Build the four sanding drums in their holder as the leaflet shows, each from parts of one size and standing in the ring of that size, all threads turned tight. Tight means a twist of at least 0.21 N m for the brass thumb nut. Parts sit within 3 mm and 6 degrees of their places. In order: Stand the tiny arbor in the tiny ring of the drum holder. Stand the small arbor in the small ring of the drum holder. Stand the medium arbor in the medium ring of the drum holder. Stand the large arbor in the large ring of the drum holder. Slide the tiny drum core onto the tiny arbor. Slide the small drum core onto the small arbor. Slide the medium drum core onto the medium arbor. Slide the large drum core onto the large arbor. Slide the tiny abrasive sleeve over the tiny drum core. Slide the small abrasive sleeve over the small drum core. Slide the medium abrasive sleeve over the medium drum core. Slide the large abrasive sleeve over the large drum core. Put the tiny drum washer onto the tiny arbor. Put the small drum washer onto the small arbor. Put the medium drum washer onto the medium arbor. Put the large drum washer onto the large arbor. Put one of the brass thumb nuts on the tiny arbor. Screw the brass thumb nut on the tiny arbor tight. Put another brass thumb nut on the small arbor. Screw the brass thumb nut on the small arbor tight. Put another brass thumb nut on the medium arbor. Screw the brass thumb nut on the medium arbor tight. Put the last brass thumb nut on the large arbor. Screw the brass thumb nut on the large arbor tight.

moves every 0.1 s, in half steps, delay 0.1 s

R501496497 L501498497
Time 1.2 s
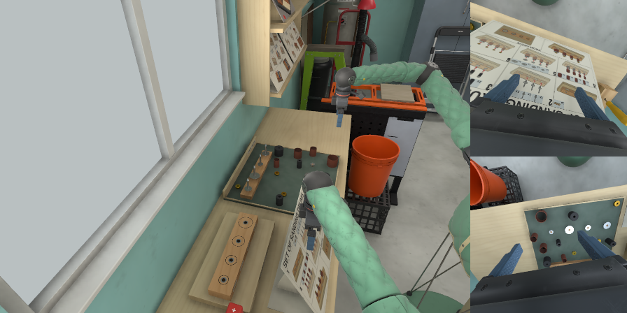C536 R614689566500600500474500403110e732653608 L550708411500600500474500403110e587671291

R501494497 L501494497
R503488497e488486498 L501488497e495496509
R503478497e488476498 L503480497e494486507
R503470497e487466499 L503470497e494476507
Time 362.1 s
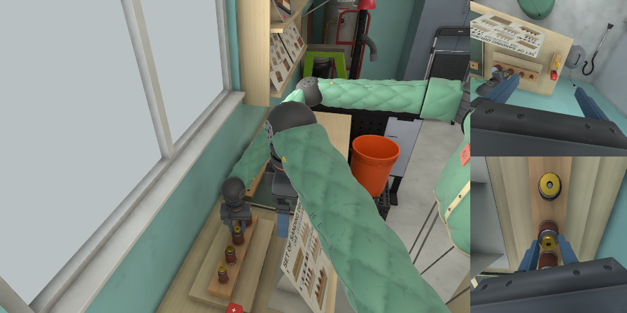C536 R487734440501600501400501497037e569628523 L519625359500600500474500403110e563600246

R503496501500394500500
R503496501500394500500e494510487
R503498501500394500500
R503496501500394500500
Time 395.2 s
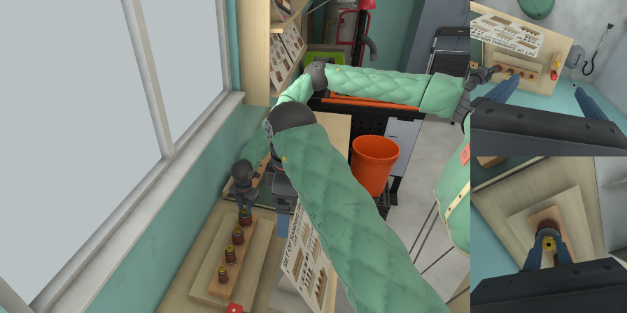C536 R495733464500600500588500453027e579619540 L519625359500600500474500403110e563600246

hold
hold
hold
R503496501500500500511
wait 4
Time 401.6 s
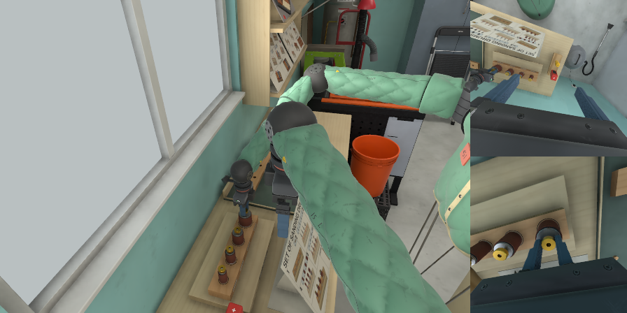C536 R494734464501600500545500589027e580622540 L519625359500600500474500403110e563601245

R503496503500606500500
R503496503500608500500
R503496503502608499500
R503496501502608499500e489508485
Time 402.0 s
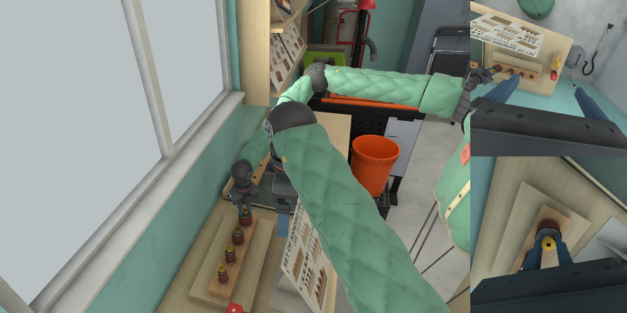C536 R494734464501600499592500540027e580621540 L519625359500600500474500403110e563600245

R503496501500604500500
R503496501500584500500
R503496503500542500500
hold
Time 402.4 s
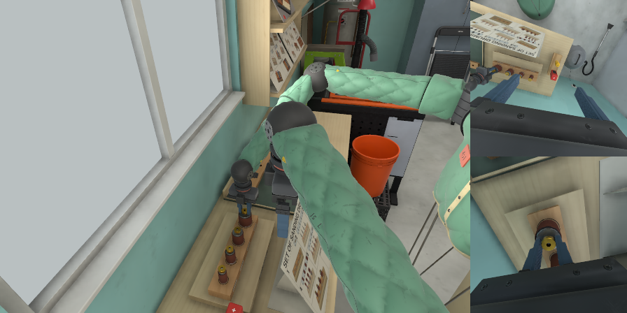C536 R494734464500600499591499458027e580620540 L519625359500600500474500403110e563601246

R503496501500502500500
hold
hold
R503496503500500500511
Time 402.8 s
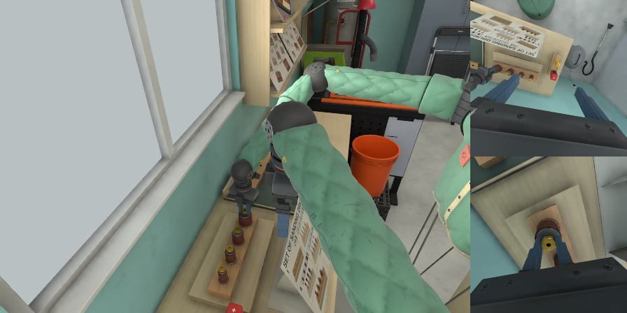C536 R494734464500600499588499452027e579620540 L519625359500600500474500403110e563601246

hold
hold
R503498501
R503498501500480500500
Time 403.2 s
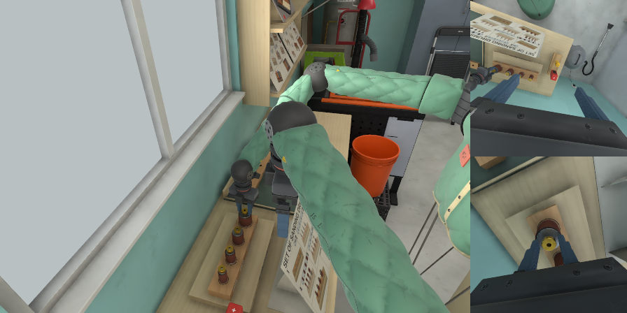C536 R495734464500600499588499452038e580620540 L519625359500600500474500403110e563601246

R503498501500438500500
R503498501500406500500
R503498501500396500500e493516490
R503496501500396500500
